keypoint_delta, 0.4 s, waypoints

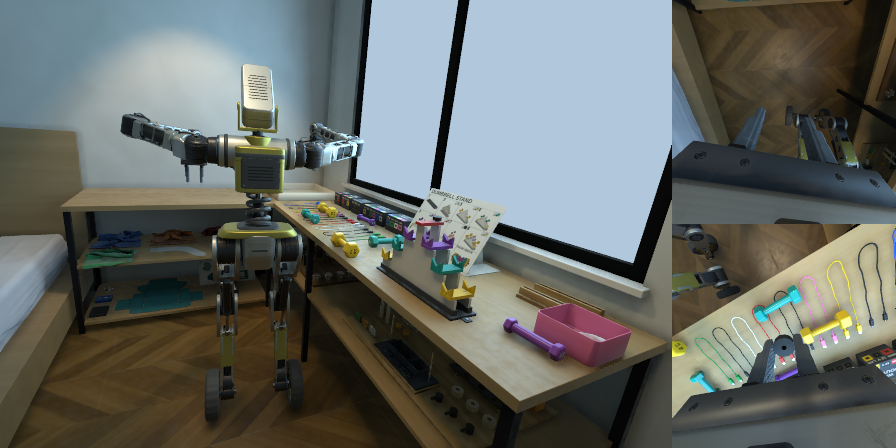R -105 180 1850, 0 100 0, -19 0 98, 26. L -675 260 1638, 0 100 0, 99 0 16, 52. Base. Camera 471, 2 25 97, 100 -8 0

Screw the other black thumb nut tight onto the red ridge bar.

R500500500496500526505500475 L500500500 B484500521
